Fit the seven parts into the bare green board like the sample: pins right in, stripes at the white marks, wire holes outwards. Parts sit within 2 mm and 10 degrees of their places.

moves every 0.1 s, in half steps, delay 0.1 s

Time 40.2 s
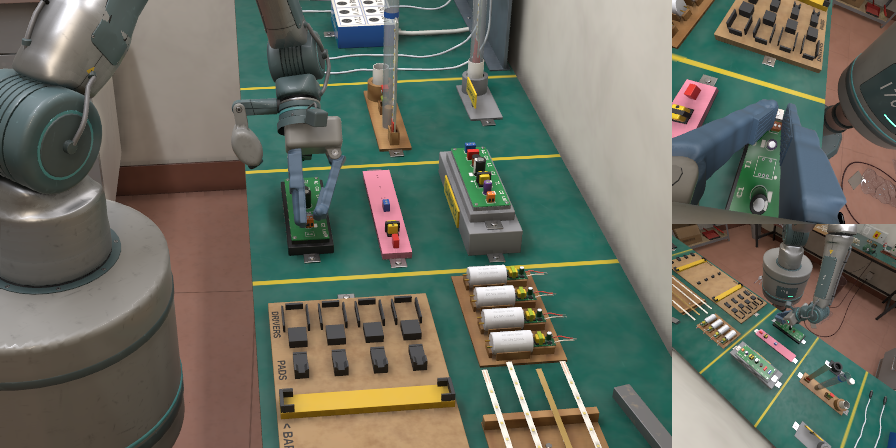C533 R488722595507571430400500491009e458592605

hold
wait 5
R498500498500500502500
R500502498500502504500
R500506498498502504500
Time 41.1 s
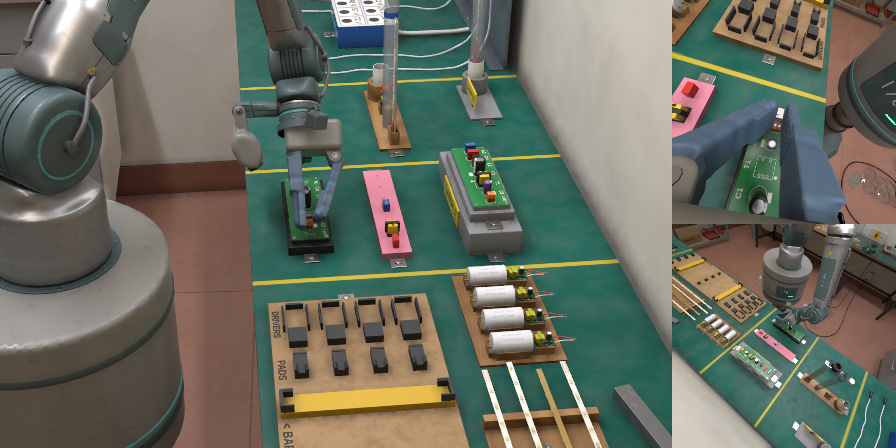C533 R488723595506571430400500491009e458592605

R500506498
R498504498
hold
hold
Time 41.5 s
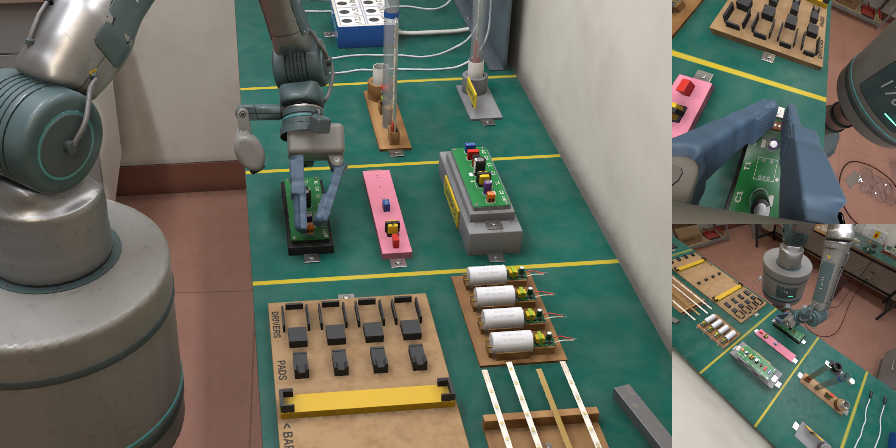C533 R488724595504570429400498492009e459594606

R500500500
R500502500
R500504498
hold
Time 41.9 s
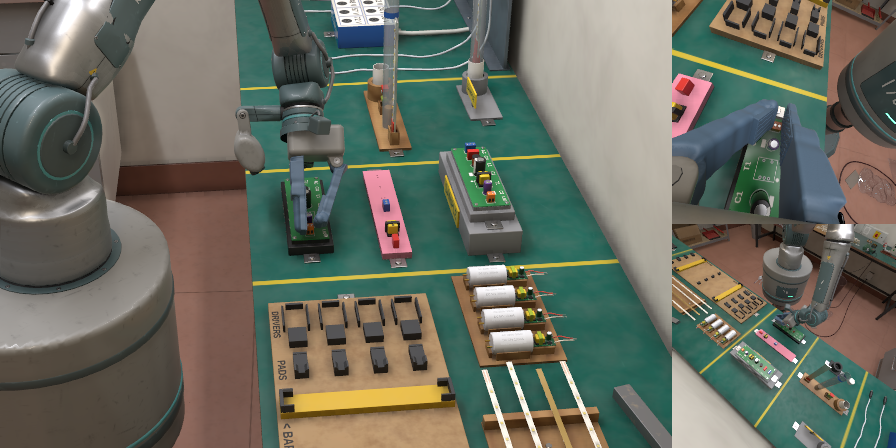C533 R488725595504570429400498492009e459594606

R498500498
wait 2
R498498498500500500510
R500498498500500500507
hold
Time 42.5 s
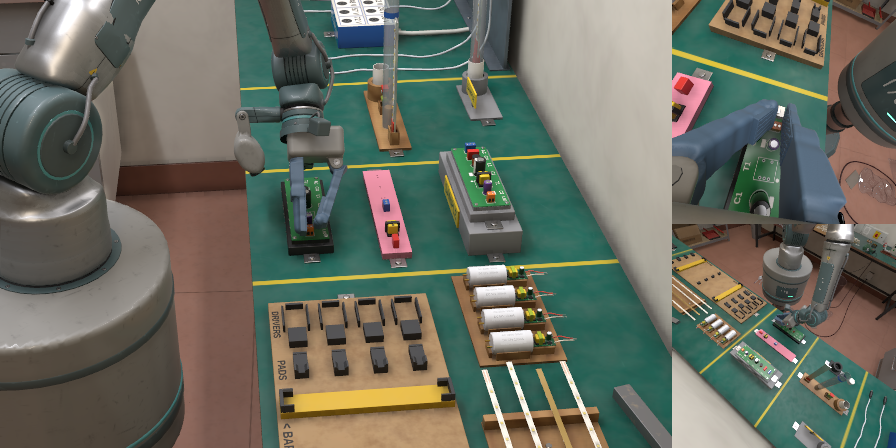C533 R488725595504570429400498492009e459594606

hold
hold
R498498500
hold
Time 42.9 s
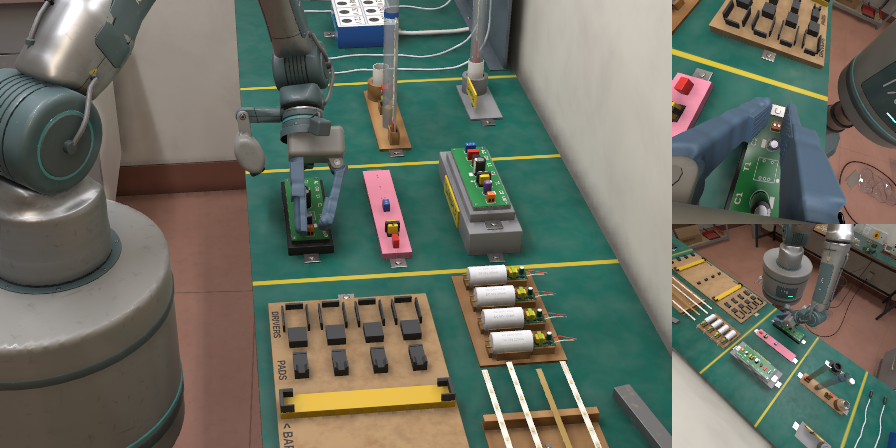C533 R489725595504570429400498492017e459594606

hold
hold
hold
hold
R500498496
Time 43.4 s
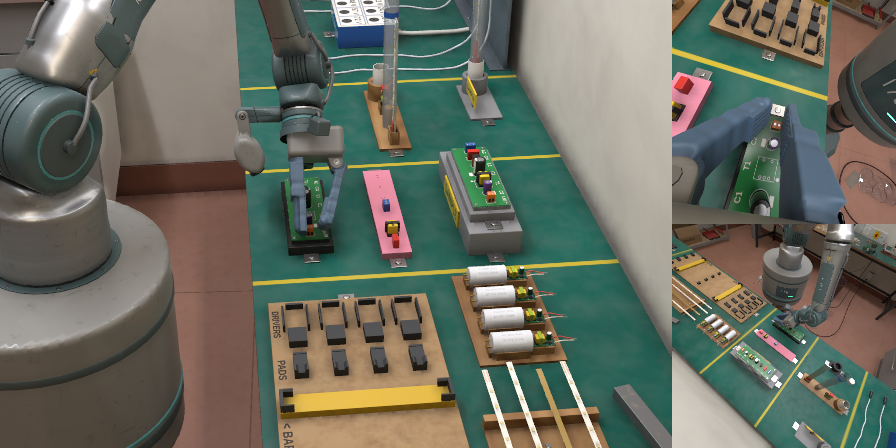C533 R488725595504570429400498492017e459594606

hold
hold
hold
hold
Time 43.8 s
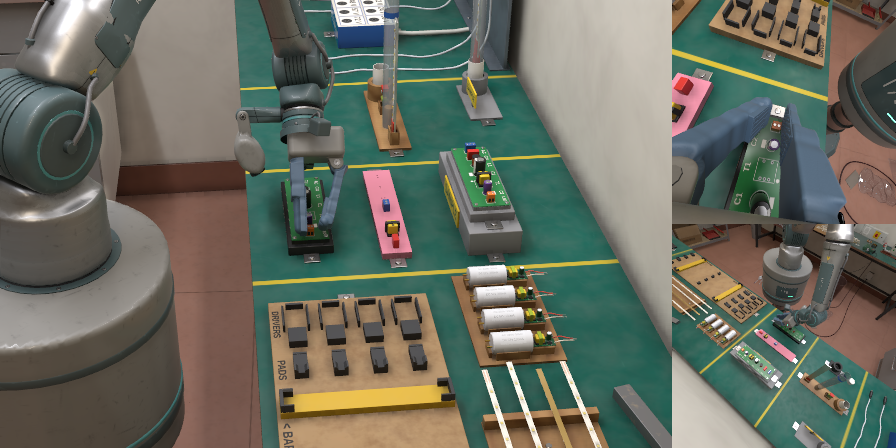C533 R489725594504570429400498492017e459594606

R498488498
R498478500
R504470502502492500500
R513470507502482500500
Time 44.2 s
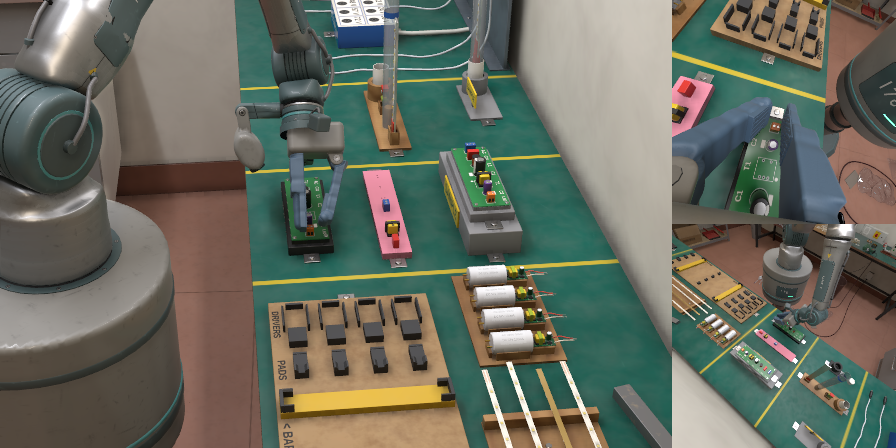C533 R488723595504570429400498492017e459593605

R526478517500464500500
R540488528500446498510
R556496537500426498500
R566498543501412498500
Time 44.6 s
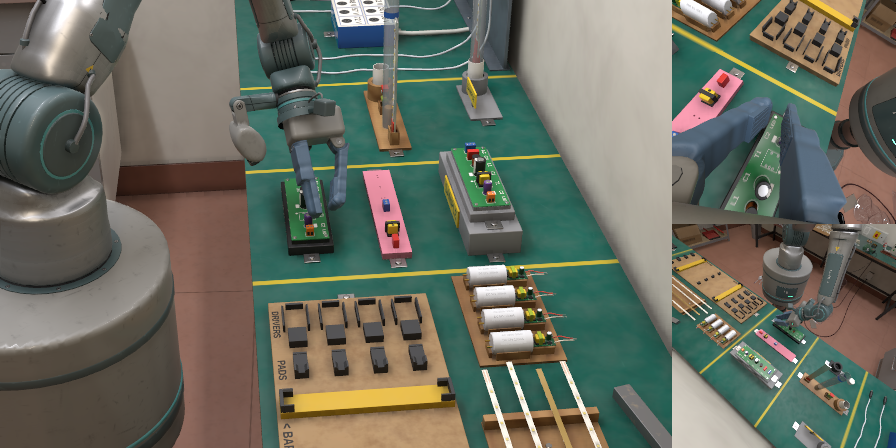C533 R497719600530571436410498457026e453588605

R571498546501404498500
R573496549501404498500
R572498546503406500500
R570498546503410500500
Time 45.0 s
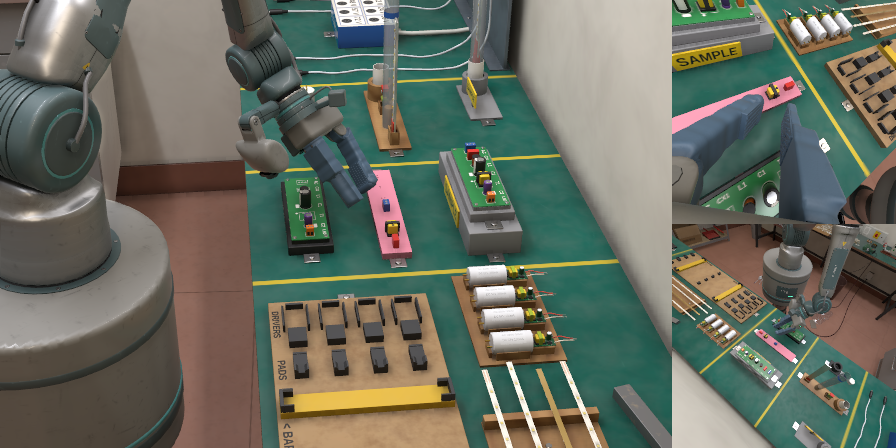C533 R509719609560570462448498415027e450585604

R561504541503418501500
R552512538504430499500
R537518528504448499500
R523518517502464500500
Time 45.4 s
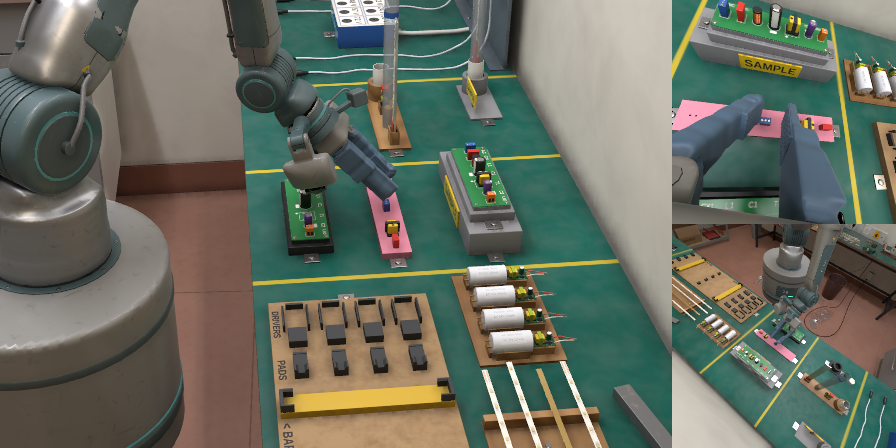C533 R521721617571571499498499400027e456583597

R512512506502482500500
hold
R500498500
hold
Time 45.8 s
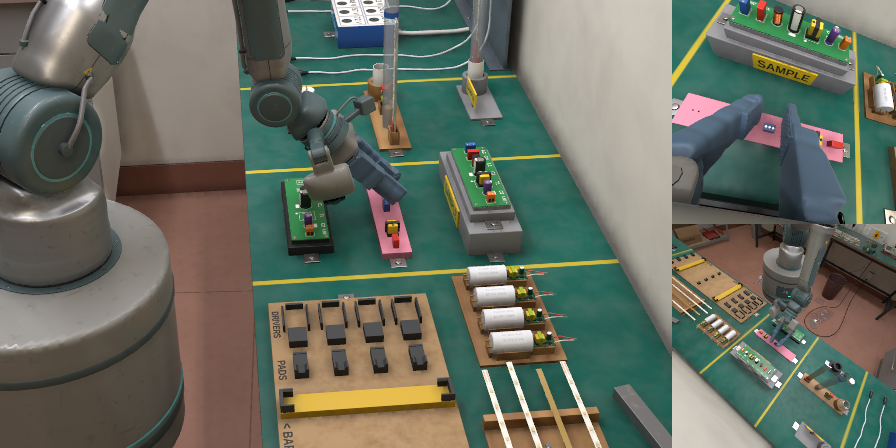C533 R523723618570571507510500400027e461585596

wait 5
R498502502
R496506504498500498500
R496510504
R498512500
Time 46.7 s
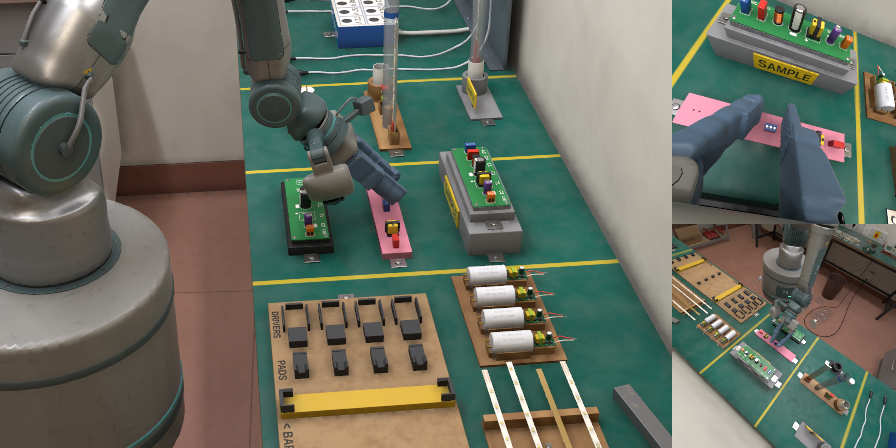C533 R523724619570571507510500400027e461586597

R498514498
R498514498
R498508500
R500504502
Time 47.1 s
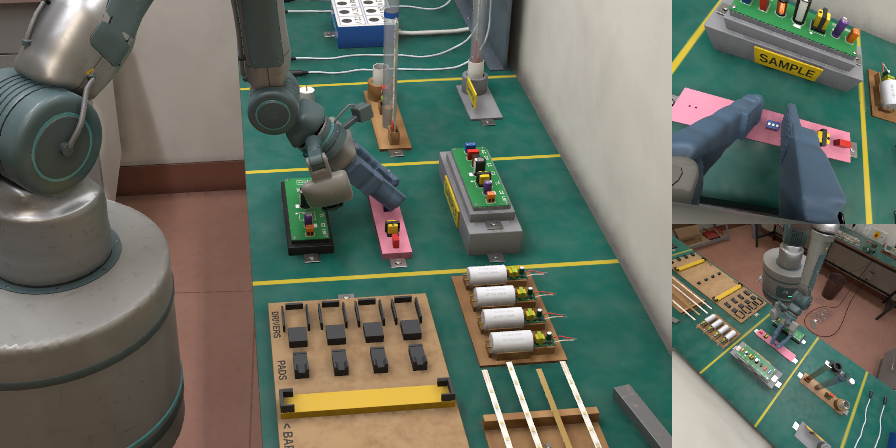C533 R523727619571570507510499400027e462589599

hold
hold
hold
R498498498500500500482
hold
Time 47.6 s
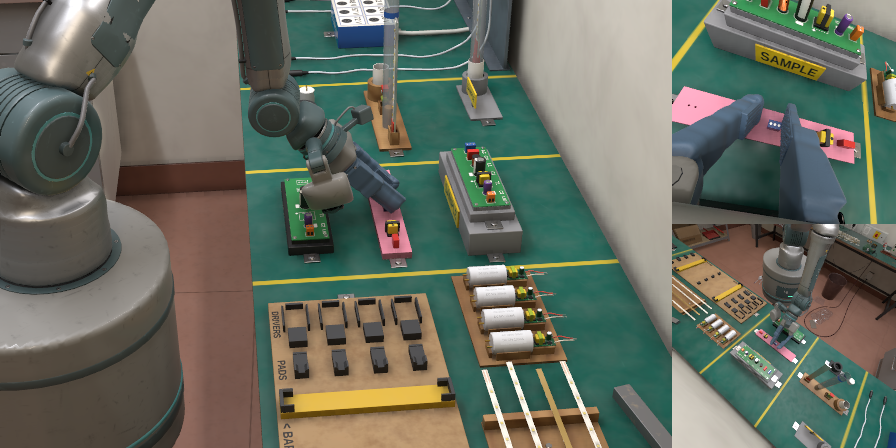C533 R523728620571570507510500400027e462589599

hold
hold
hold
hold
R500496500500500500493
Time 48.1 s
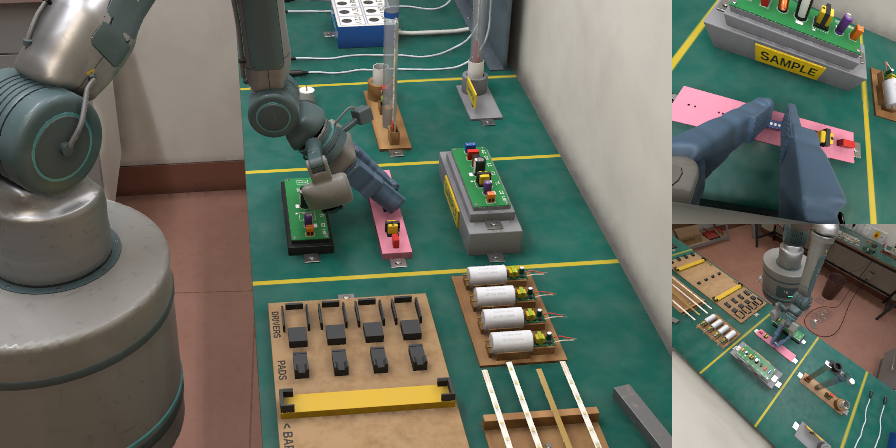C533 R523728620571570506510499400015e462589599

hold
hold
R498498498
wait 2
R496488500500502500500
R494476499500506500500
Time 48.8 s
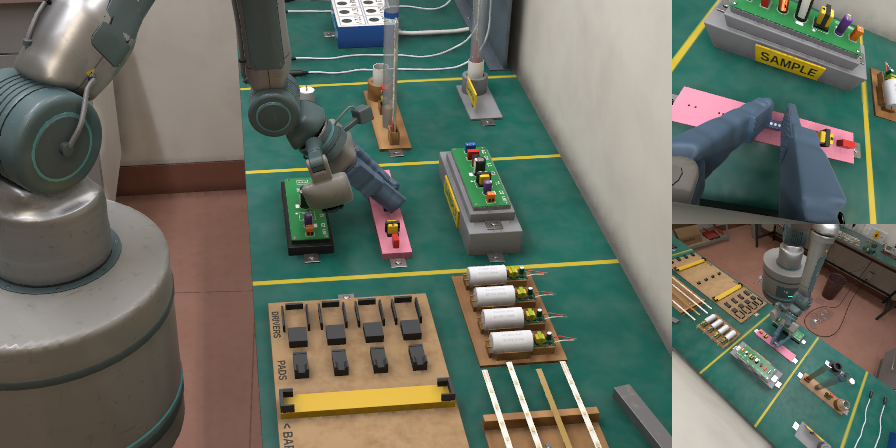C533 R523728620571570506510499400015e462589599

R484464502500518500500
R471462506500532500500
R457472514500548500500
R446484517500560500500
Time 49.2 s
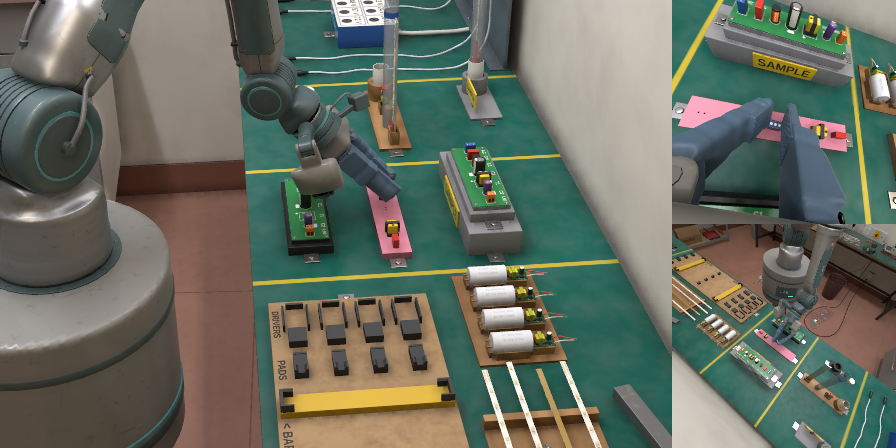C533 R520722620571570498498500400015e456585599

R438496519500572500500
R431498520500578500500
R427500520500582500500
R425500521500586500500
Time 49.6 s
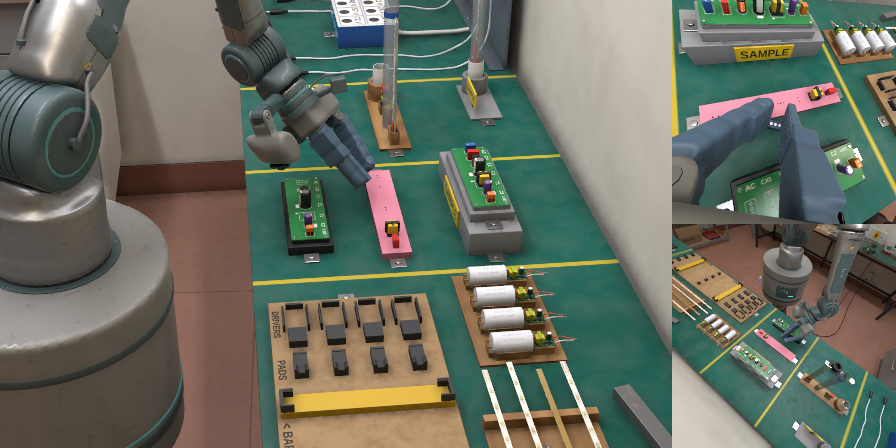C533 R509720624563570467453500412015e447589609

R425500522500586503500
R426500522500586503500
R433500520499578502500
R446504516500568500500
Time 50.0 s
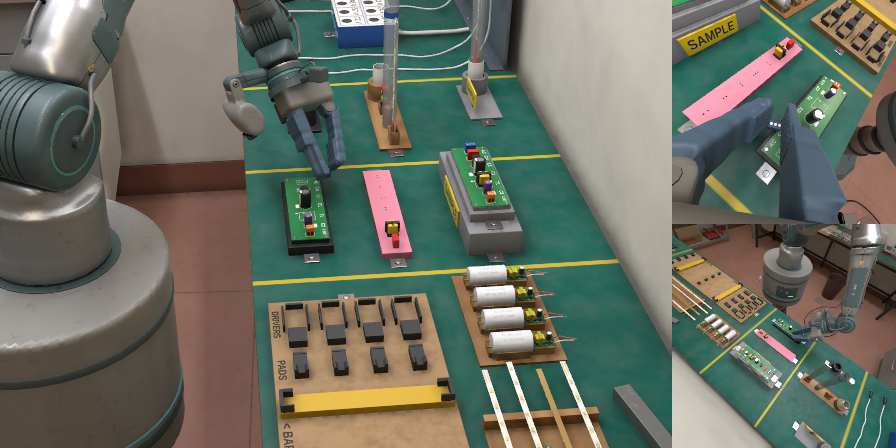C533 R494721630534571438412500452015e446599617

R461506511500550500500
R476508504500534500500
R488506500500518500500
hold
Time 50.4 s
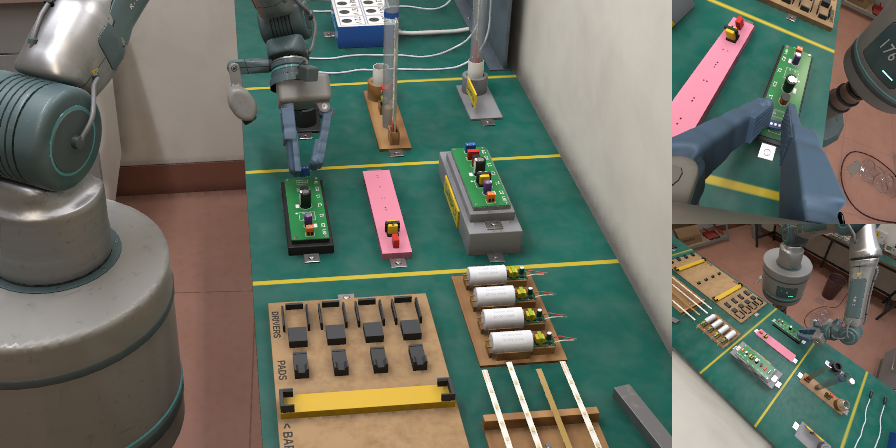C533 R485722633509571430401500487015e450606620

hold
hold
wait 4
R500498496
hold
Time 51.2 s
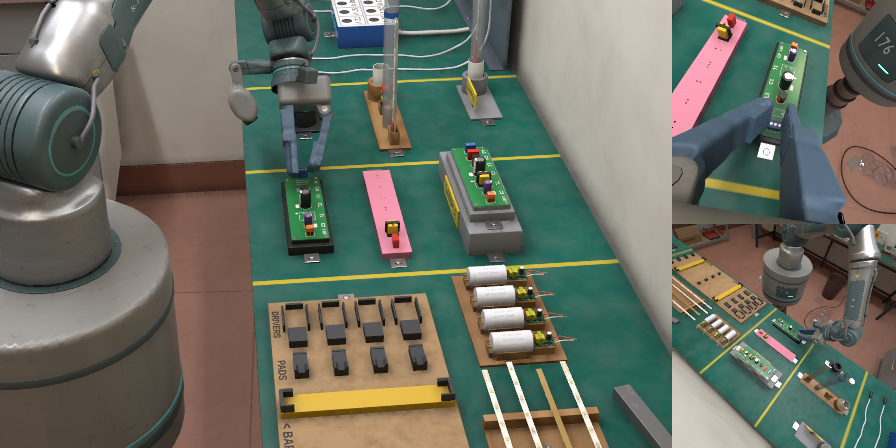C533 R484723633507570429401500490015e450607621

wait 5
R500498498500502500500
R500502498498504502500
R498504496
R498506496
hold
